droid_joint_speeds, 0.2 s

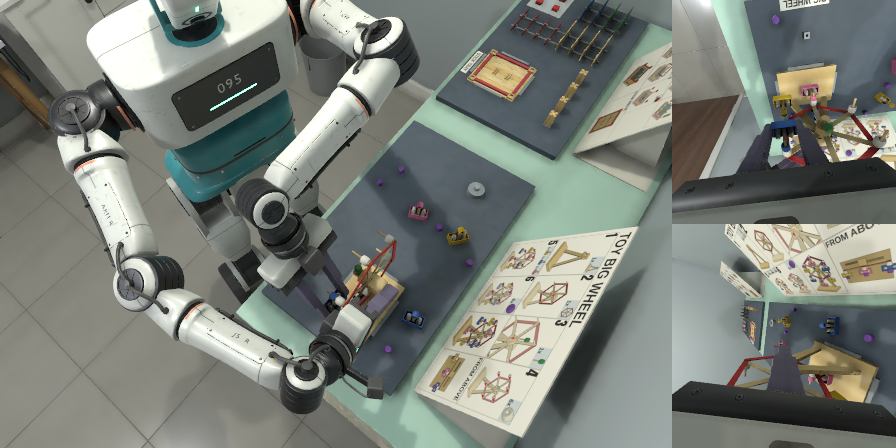R joints 74 13 -64 42 -58 83 7, 570 28 186, -22 84 -50, 12 -48 -87, 0. L joints 110 -5 -105 80 -93 81 -81, 519 -64 198, 41 11 -90, -25 97 0, 43. Torso joints 362. Base. Camera 744 -178 972, -39 24 -89, 60 80 -5

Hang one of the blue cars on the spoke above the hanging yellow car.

[0.00, 0.00, 0.00, 0.00, 0.00, 0.00, 0.00, 1.00, 0.00, 0.01, 0.01, 0.00, 0.01, -0.01, -0.01, 0.55, 0.000, 0.000, 0.000, 0.00]
